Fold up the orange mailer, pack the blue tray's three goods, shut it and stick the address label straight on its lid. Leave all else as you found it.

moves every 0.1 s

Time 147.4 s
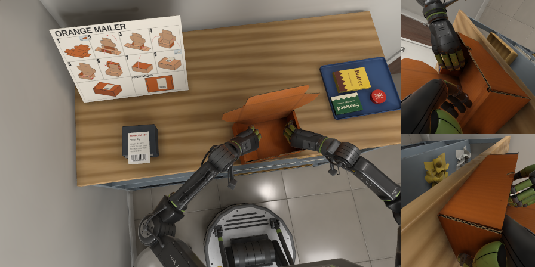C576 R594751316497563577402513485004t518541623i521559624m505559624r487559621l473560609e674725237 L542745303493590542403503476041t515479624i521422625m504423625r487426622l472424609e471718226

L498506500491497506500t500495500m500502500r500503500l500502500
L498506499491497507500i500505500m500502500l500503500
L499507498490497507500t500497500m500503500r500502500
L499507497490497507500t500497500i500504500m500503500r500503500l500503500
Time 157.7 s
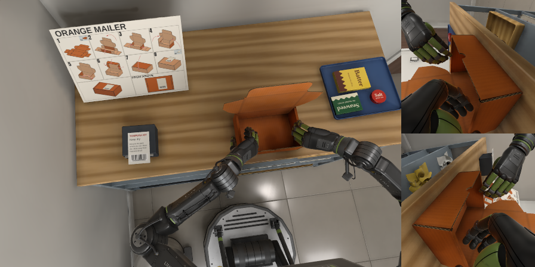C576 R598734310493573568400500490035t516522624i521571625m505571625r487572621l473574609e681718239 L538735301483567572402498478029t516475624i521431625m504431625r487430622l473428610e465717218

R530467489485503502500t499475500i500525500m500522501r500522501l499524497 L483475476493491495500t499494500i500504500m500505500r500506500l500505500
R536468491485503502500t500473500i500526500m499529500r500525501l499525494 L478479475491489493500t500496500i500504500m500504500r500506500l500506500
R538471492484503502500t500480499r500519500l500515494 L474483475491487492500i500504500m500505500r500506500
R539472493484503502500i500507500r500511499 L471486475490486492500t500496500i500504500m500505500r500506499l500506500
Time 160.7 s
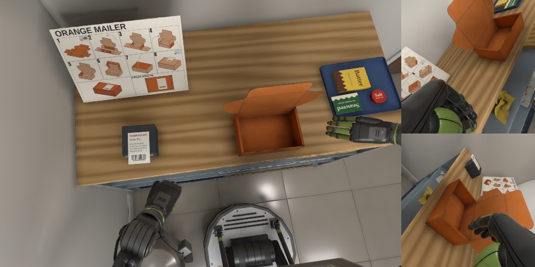C576 R622714304494593537400494500096t515490624i522604624m504604625r487604622l473600605e692701238 L484707250500600500462500407000t515457624i521447625m504450625r487449621l472447610e450649157

R498497497500498503500
R496496496500497504500e503497497
R494494495500497506500e505495496
R493492494501496508500e505495495
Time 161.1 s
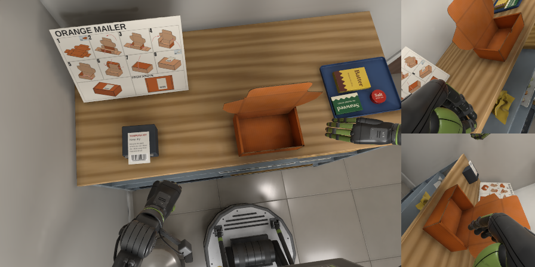C576 R620712303487592537401487496096t515490624i521604624m504604625r487604622l473600605e694700236 L484707250500600500462500407000t515457624i521447625m504450625r487449621l472447610e450649157

R492491493501495510500e505495494
R492487492502495511500e506494492
R491485492502495513500e507493491
R492482493501496515500e508493490
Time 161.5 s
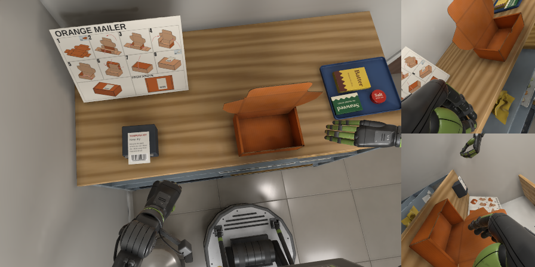C576 R616707299469587537405471488096t515490624i521604624m504604625r487604622l473600605e696698233 L484707250500600500462500407000t515457624i521447625m504450625r487449621l472447610e450649157

R493479495501498516500e508491490
R494476497502500517500e509490488
R496473499502502519500e509489487
R500472503502504519500e509488487
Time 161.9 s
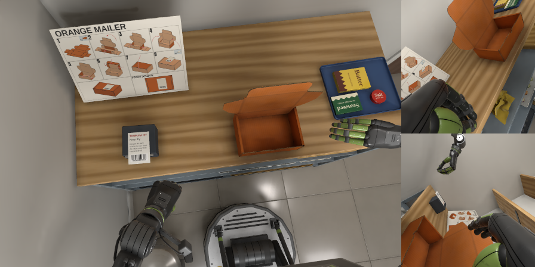C576 R612697298447575539416448487096t515490624i521604624m504604625r487604622l473600605e700693228 L484707250500600500462500407000t515457624i521447625m504450625r487449621l472447610e450649157

R504471507501507519500e508486488
R508472511500510519500e508486487
R513473515500513517500e508485486
R519476519498516516500e507484486
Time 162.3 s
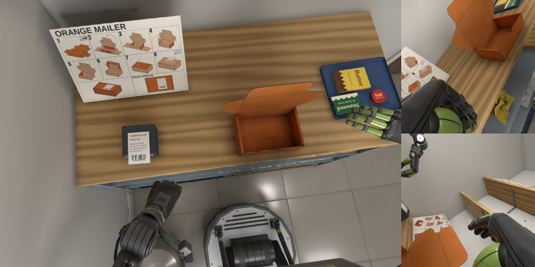C576 R615684304435559548432427498096t515490624i521604624m504604625r487604622l473600605e704687223 L484707250500600500462500407000t515457624i521447625m504450625r487449621l472447610e450649157

R524480522496519514500e507482485
R529486525495521512500e506480487
R533494526493522509500e505482487
R537500525491524507500e504482487
